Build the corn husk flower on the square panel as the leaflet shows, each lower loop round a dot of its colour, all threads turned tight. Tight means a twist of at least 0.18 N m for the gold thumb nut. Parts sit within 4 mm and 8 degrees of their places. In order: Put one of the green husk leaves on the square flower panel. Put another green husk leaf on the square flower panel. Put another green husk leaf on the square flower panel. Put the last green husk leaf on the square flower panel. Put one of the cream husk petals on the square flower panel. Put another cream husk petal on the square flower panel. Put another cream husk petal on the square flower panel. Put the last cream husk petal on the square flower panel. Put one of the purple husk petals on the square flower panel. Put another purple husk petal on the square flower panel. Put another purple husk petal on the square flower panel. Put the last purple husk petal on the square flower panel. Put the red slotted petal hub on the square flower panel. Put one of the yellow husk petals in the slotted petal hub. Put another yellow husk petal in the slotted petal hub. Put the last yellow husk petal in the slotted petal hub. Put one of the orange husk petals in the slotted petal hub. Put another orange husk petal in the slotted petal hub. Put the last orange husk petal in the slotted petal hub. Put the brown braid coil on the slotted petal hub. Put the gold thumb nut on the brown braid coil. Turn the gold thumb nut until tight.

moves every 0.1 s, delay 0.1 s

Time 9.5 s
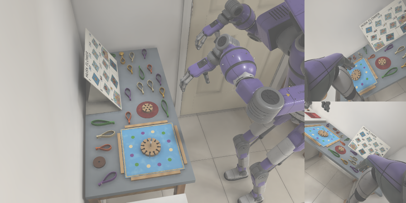C547 R573713548500600500403500477096t515488623i521606624m504606625r487607622e646713580 L544703465500600500597500522096t515512623i521394624m504394625r487393622e589663397

hold
B503499502
B512496506
B524491512
B536487517
B546484523
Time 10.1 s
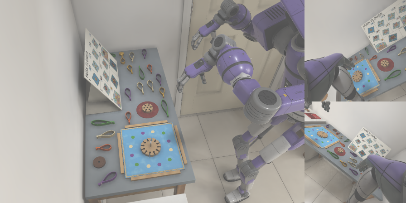C547 R565713546500600500403500475096t515488623i521606624m504606625r487607622e639713580 L538702462500600500597500525096t515512623i521394624m504394625r487393622e586663397

B553482526
B558480529
B560479530
B559480529
B556481528
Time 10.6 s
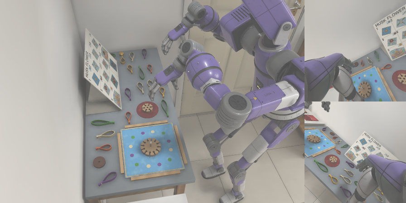C547 R528713539500600500406500466096t515488623i521606624m504606625r487607622e598713579 L510703453500600500594500534096t515512623i521394624m504394625r487393622e563663391

B551483526
B544485522
B534488517
B523492512
B511496506
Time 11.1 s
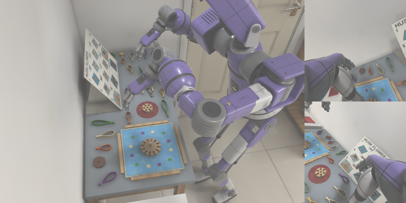C547 R493714528501600500410501457096t515488623i521606624m504606625r487607622e561713575 L483703440500600500590499543096t515512623i521394624m504394625r487393622e543663385

hold
hold
hold
hold
hold
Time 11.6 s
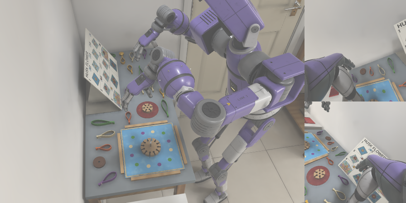C547 R492713527500600500410500457096t515488623i521606624m504606625r487607622e557713574 L483703440500600500590500543096t515512623i521394624m504394625r487393622e541663384

hold
hold
R500501500 L500501500
R499507500500500499500e501503502 L500509500e496524501
R499518501501500498500e502509504 L500518500500500499500e492549503
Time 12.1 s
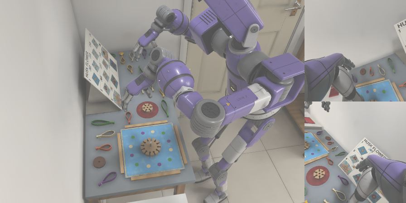C547 R492714527500600500410500457096t515488623i521606624m504606625r487607622e557713574 L482703440500600500590500543096t515512623i521394624m504394625r487393622e541663384

R500530501502500497500e502516503 L500525500e491560505
R501538500502500495500e504521500 L500526500e492559507
R501539500502500495500e504521499 L500525500500500500500e494554508
R501530501502500497500e502518500 L500519500e495543508
R501526501502500497500e500518501 L500518500e495536506
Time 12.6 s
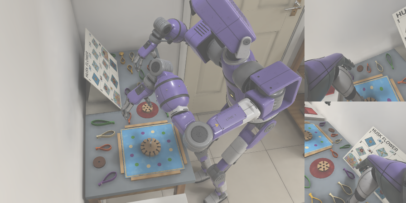C547 R492730527507600503410508457096t515488623i521606624m504606625r487607622e559721575 L482715440501600501590499543096t515512623i521394624m504394625r487393622e537692387

R501524500501500497500e499517501 L500515501e495526503
R501518500e497516501 L500510500500500501500e494516500
Re497509501 L500503500
hold
hold
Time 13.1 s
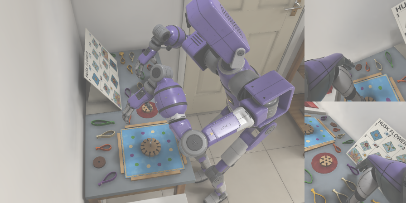C547 R493740528511599505410512457096t515488623i521606624m504606625r487607622e558730575 L482721440500600501590500543096t515512623i521394624m504394625r487393622e535705388

hold
hold
hold
Ri499500500m500491500r500498500
Ri497500500m500470494r500475500
Ri495500500m501447474r501445484
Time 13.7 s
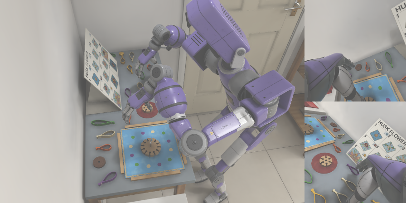C547 R493740528511599505411512457096t515488623i521606624m504601625r487605622e558729575 L482722440500600501590499543096t515512623i521394624m504394625r487393622e535704388

Ri495500500m502449453r502440459 L500500500
Rm502469457r503461446
Rr502488463
Rr501498483
Rm500500497r500500495
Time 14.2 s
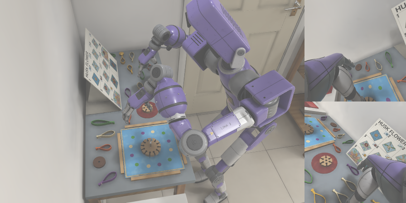C547 R493740528511599505410512457072t515488623i515605624m506544576r490541570e558729575 L482722440500600501590499543096t515512623i521394624m504394625r487393622e535704388

Rm500500499
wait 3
R499501500
R498501498501499500500
R497500496501497501500
R496500493502496501500
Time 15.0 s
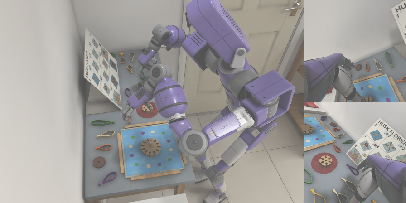C547 R493740528511599505411512457072t515488623i515605624m506544575r490540566e557729576 L482722440500600501590499543096t515512623i521394624m504394625r487393622e535704388

R494500491502495502500
R493500489503493502500e487497501
R492500488504492502500e484496501
R491501486504491503500e483493501
R491501484505490504500e482491501
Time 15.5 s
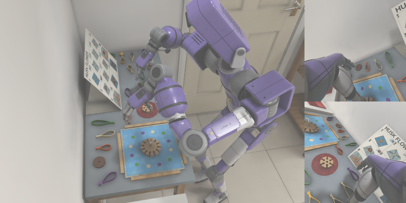C547 R489740523507599511416512447072t515488623i515605624m506544575r490540566e551726576 L482722440500600501590499543096t515512623i521394624m504394625r487393622e535704388

R491501484506489504500e480489501
R490501483507488504500e477487501
R490502483508487505500e477485501
R491503483509487505500e477483501
R492503485509486505500
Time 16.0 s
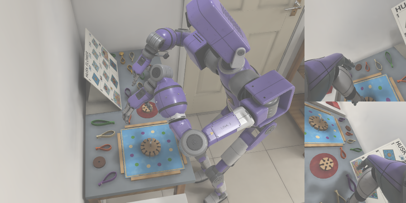C547 R483741514495597524428514432072t515488623i515605624m506544575r490540566e539719577 L482722440500600501590499543096t515512623i521394624m504394625r487393622e535704388

R491504487511486506500
R492505490512486506500e479475499
R493506494513485506500e482474498
R492507498515485506500e483470499
R492507503516486505500e484464499
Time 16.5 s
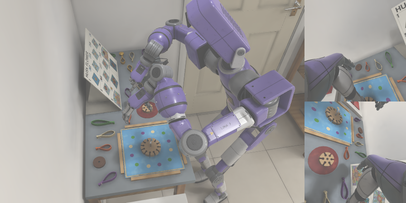C547 R479743509479589540444523420072t515488623i515605624m506544575r490540566e527705577 L482722440500600501590499543096t515512623i521394624m504394625r487393622e535704388

R492506509516487505500
R492506516518487505500e492462498
R492505523519488505500e495458497 Le500500500
R492503531520490504500e500455498
R492499540520492504500e506454497
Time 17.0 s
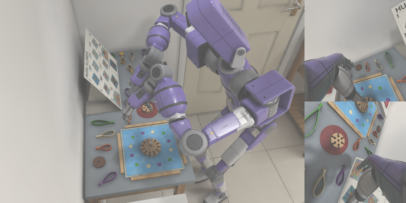C547 R473746516457567560464548420072t515488623i515605624m506544575r490540566e521684576 L482722440500600501590499543096t515512623i521394624m504394625r487393622e535704388

R494496547521493503500e511454497
R495491553522493503500e516455496
R493488555522491503500e520459496
R480486543523478505500e521472499
R461490509524460507500e510496503
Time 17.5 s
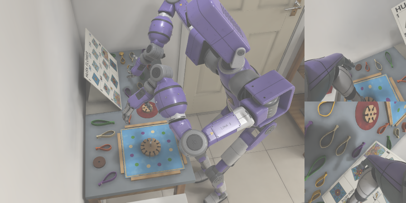C547 R468741543442537573471574439072t515488623i515605624m506544575r490540566e528659574 L482722440500600501590499543096t515512623i521394624m504394625r487393622e535704388

R450496467521449510500e495522507 L500500500499500500500
R451498438520446514500e486539509
R460495427520447518500e484546506
R470491427521450522500e487547504
R479487434522454526500e490545501
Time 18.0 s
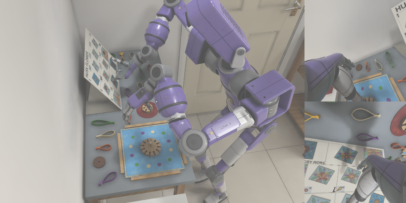C547 R443736523400498505496593462072t515488623i515605624m506544575r490540566e526671577 L482722440500600500590500543096t515512623i521394624m504394625r487393622e535704388

R487485443525457529500e494538501
R491485454528460531500
R496487467530464530500i501503499
R501490479530467529500i501504499
R506490488530470528500e503500502 Le500500500
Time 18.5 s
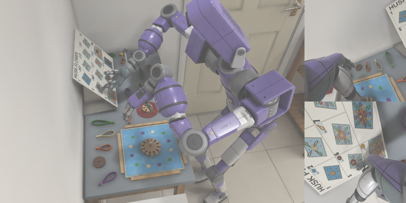C547 R438728495432473432468594495071t515488623i515603624m506544575r490540566e523687577 L483721440500600500590500543096t515512623i521394624m504394625r487393622e535704388

R512491495530472527500i501503499e506496504
R519493498532470529500e509493506
R525501502534469529500e510491505
R526506506535470528500i500501500e510493505
R525511511533473526500i499501500e511494505
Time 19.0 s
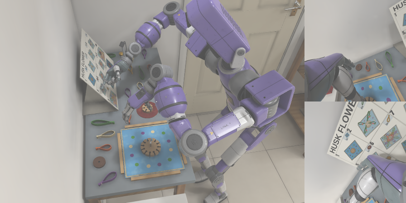C547 R447726489490506401421561511072t515488623i516605624m506544575r490540566e526684579 L483722440500600500590500543096t515512623i521394624m504394625r487393622e535704388

R521513516531475523500e511495505
R518514521530477521500e512495505
R513514524529480519500e511496504
R509513525527483517500e512498505
R507511526525485515500e511500504
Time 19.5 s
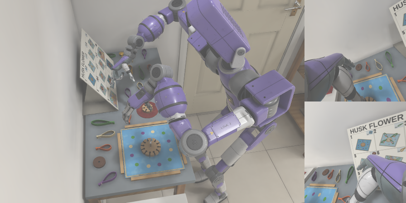C547 R461736500519569430402515489071t515488623i515604624m506544575r490540566e533681582 L483722440500600500590500543096t515512623i521394624m504394625r487393622e535704388

R504509527524486513500e510500504
R502508526522488511500e508500503
R500506526520490510500e508501503
R500505525518492509500e506501501
R499503522516493508500e507501502
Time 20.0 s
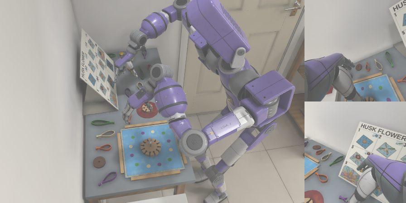C547 R463742517511595471405501468071t515488623i515604624m506544575r490540566e538681584 L483722440500600500590500543096t515512623i521394624m504394625r487393622e535704388

R499502519514494506500e506501502
R498501516512495505500e505501502
R499501513509497503500e503501501
R499500509507498502500
R499500506504498502500
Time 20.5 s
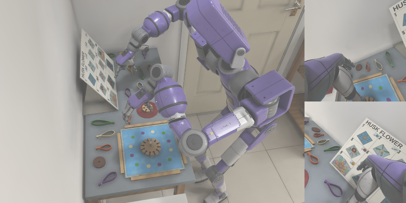C547 R462743527502600496409500458071t515488623i515604624m506544575r490540566e541681585 L483722440500600500590500543096t515512623i521394624m504394625r487393622e535704388

R499500503502499501500
hold
hold
Rt500502501i500498501 L505498489e506491486
R500500501500501500500t500507501i500492501 L511496476e514481469
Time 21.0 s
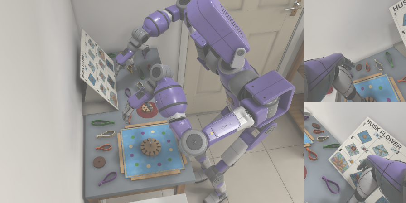C547 R461743529500600500410500457071t515488623i515604624m506544575r490540566e541681585 L483722440500600500590500543096t515512623i521394624m504394625r487393622e535704388

R497502508499506500500t500512501i500488501 L518495462e525473454
R492504518498513500500t500514501i500488500 L522497454e534469450
R486505531497522499500i500489500 L520499460e535474457
R482507540496528499500i500489500 L515501472e527484472
R480509545495531499500t500503498i500488500 L507502485e515492486
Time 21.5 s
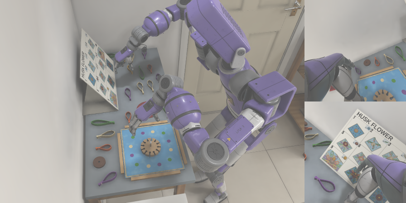C547 R459744535500600498405500469051t515501627i515590625m506544575r490540566e543680585 L490720423500600500590500543096t515512623i521394624m504394625r487393622e548691367

R480509545495532500500t500508499i500489500 L502501495
R479509544496532501500t500511500i500495500
R480510544496532502500t500511500i500495500e491508498
R481510545496532502500t500501500i500499500
R480511545496533503500t500507499i501488498m500500499r500500499
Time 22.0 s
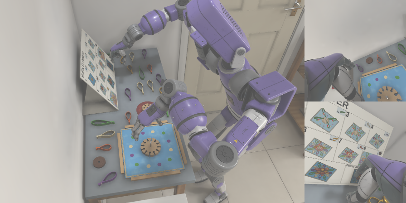C547 R447749561496599488406500533031t515514624i515575626m506544574r490540566e541682585 L493721417500600500590500543096t515512623i521394624m504394625r487393622e552689363

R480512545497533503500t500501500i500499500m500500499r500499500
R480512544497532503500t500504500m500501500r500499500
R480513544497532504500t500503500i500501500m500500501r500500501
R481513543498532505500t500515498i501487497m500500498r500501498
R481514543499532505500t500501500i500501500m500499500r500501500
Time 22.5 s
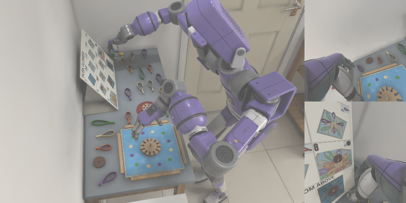C547 R436756585483598487441501581025t515518624i516572625m506544574r490540566e531686581 L493721417500600500590500543096t515512623i521394624m504394625r487393622e552689363

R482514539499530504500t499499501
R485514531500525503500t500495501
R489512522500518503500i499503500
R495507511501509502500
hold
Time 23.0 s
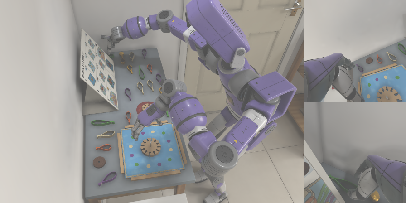C547 R427763604472596495486501599022t515521624i515573625m506543574r490541566e516693573 L493721417500600500590500543096t515512623i521394624m504394625r487393622e552689363

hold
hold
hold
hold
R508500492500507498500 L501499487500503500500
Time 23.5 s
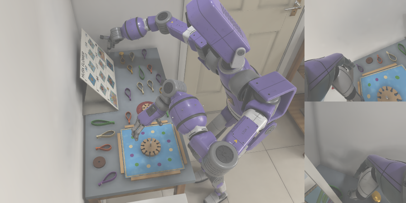C547 R427763605471596497489500599022t515521624i515573625m506543574r490541566e515694572 L493721417500600500590500543096t515512623i521394624m504394625r487393622e552689363

R518498483500514497500 L502498471500506500500
R529496473499522496500 L504498453500509500500
R537495467499529494500 L505498441500512500500
R541495463498533493500 L506498436500514500500e558501472
R541495462498534492500 L506499435500514500500
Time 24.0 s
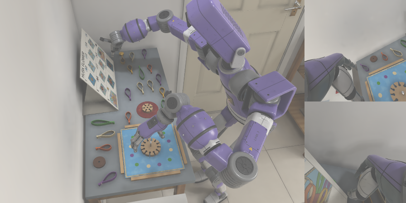C547 R437762597475597503514500599022t515521624i515573625m506543574r490541566e517692573 L494720402500600500594500533096t515512623i521394624m504394625r487393622e568691352

R542496463497534493500 L506500434500514501500
R541499464496533493500 L505501435500514501500
R542500464494533493500 L506502435500514500500
R542500463494533494500 L505502438500513500500
R543500464494534495500 L504502450499510500500
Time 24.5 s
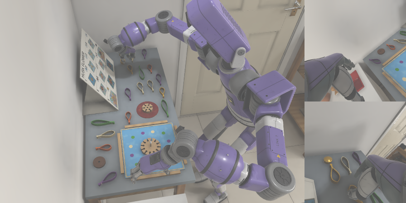C547 R459760578490599509569500573022t515521624i515573625m506543574r490541566e515693572 L497720367500600500600500507096t515512623i521394624m504394625r487393622e591692345

R540502467493532496500 L503502467499507500500
R532506474494526497500 L502501483499504500500
R522509481496517497500
R512506490497509498500
R504502496
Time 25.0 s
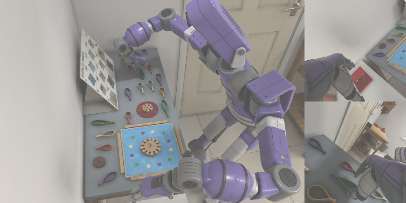C547 R481763560500600502597500525022t515521624i515573625m506543574r490541566e520691575 L499721348500600500600500493096t515512623i521394624m504394625r487393622e594693345

R500500499499501500500 L500500500
hold
R500502500
R500510500
R500518500t500503500i500498500
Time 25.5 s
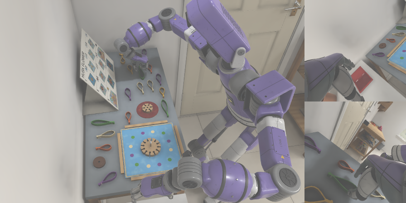C547 R481763559500600500598500522022t515521624i515573625m506543574r490541566e520691576 L499721348500600499600500493096t515512623i521394624m504394625r487393622e594692345

R500520500t500506500i500496500
R500516500
R501510500t500505500i500496500
Rt500504500i500496500m500501500
R500500500t500499500i500496500
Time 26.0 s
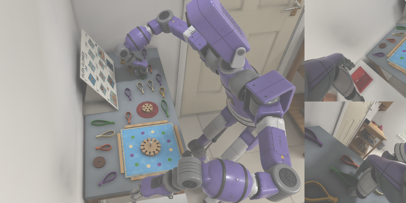C547 R482772559500600500598500522015t515527624i515570625m506543574r490541566e518693574 L499721348500600499600500493096t515512623i521394624m504394625r487393622e594692345

Rt500503499
Rt500508498i501493498m500500497r500500497
Rt501510497
R500498500t500510498i501492498m500500497r500500497
R500487499m500500497r500500497
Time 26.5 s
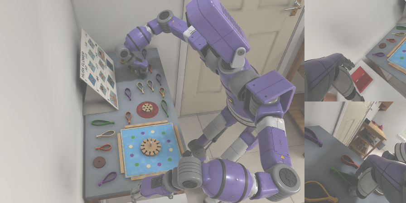C547 R482772559500600500598500522013t515528624i515568625m506544571r490541563e518693574 L499721348500600499600500493096t515512623i521394624m504394625r487393622e594692345

R501476495m500500497
R505474479499497500500t501508498m500500497r500500497
R510479461498494499500
R513485448497493498500m500500497r500501497
R514491442497492498500
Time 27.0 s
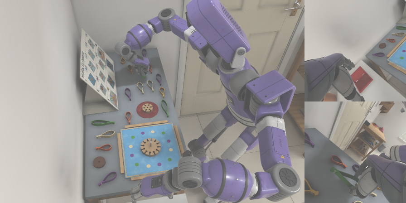C547 R484761547500600498596500528012t515529624i515568625m506544567r490541560e519691575 L499721348500600499600500493096t515512623i521394624m504394625r487393622e594692345

R515494441497491498500
R515494440497491499500m500501497r500501498
R515495438496491499500e473512474
R515495439496492498500e471511469
R515495439497492498500
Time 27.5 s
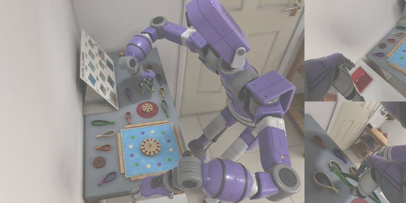C547 R492758517503600494591500542013t515529624i515568625m507545563r490542557e508697566 L499721348500600499600500493096t515512623i521394624m504394625r487393622e594692345

R515496441497492498500
R515496440496491498500e472509455
R515496438496491498500e472502449
R514497439497491498500e475498446
R515497439497491497500e479499442
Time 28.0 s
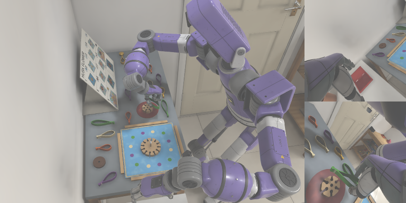C547 R501755481508599489582500558013t515529624i515568625m507545563r490543556e492702542 L499721348500600499600500493096t515512623i521394624m504394625r487393622e594692345

R515498439497492497500e484498440
R514498440497492498500e490496440
R514498439497491498500e495496437
R515499439497491498500
R515500440497491498500e507498437
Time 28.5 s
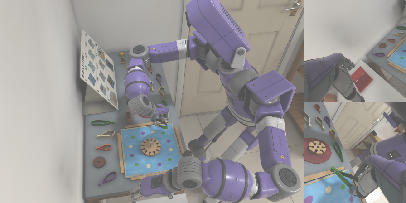C547 R509754448515598487571499570013t515529624i515568625m507545563r490543556e484701509 L499721348500600499600500493096t515512623i521394624m504394625r487393622e594692345

R515499439497491498500e512491437
R514502442497492498500e518494440
R513506446497493498500
R509513461498495499500
R504518480498497500500
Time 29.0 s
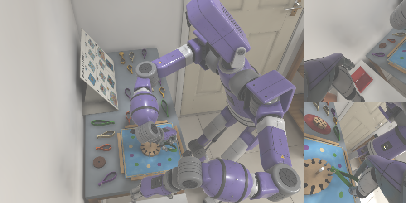C547 R517755417521597486560499580013t515529624i515568625m507545563r490543556e492699474 L499721347500600499600500493096t515512623i521394624m504394625r487393622e594692345

R501513492
hold
R499501500
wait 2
R499503501500501500500
R498505501501502500500
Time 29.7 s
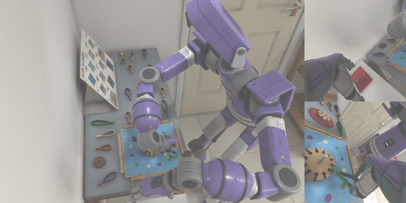C547 R517760413521597485558500581013t515529624i515568625m507545563r490543556e496702469 L499721348500600499600500493096t515512623i521394624m504394625r487393622e594692345

R498506500
R499505500
R499504501
R499503501501500501500
R501505499504500505500
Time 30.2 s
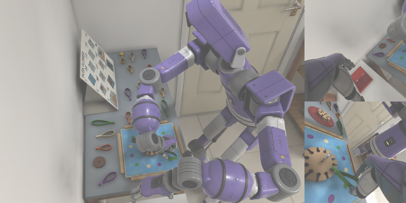C547 R516762413521597485560499580013t515529624i515568625m507545563r490543556e496703469 L499721348500600499600500493096t515512623i521394624m504394625r487393622e594692345

R503508498506500509500
R504510497506500510500
R503511497506500509500
R502510498505500508500
R502510499504500506500
